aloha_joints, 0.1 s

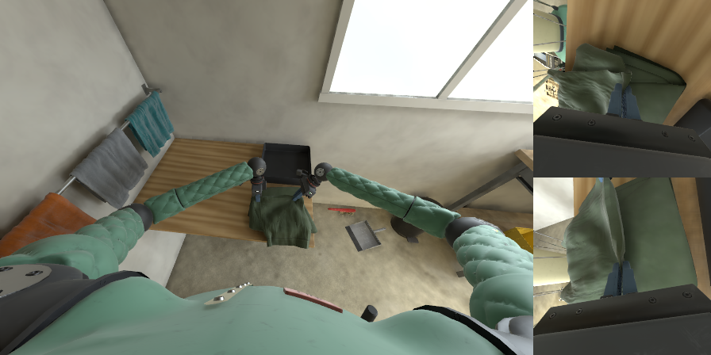R joints 42 41 -72 96 89 -63 -52, 641 -91 880, -24 55 -80, 97 11 -22, 4. L joints 34 32 -60 101 56 -97 152, 619 101 877, -22 -2 -98, 97 10 -22, 4. Torso joints 933. Base. Head 6 52. Camera 139 6 1685, 61 6 -79, 10 -100 0
[0.593, 0.562, -1.055, 1.762, 0.969, -1.696, 2.660, 0.04, 0.734, 0.722, -1.255, 1.679, 1.560, -1.108, -0.910, 0.04, 0.933, 0.000, 0.000, 0.000, 0.098, 0.902]

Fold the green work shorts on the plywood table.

[0.608, 0.537, -1.051, 1.685, 0.980, -1.687, 2.615, 0.05, 0.742, 0.681, -1.250, 1.596, 1.586, -1.130, -0.952, 0.00, 0.933, 0.000, 0.000, 0.000, 0.098, 0.902]
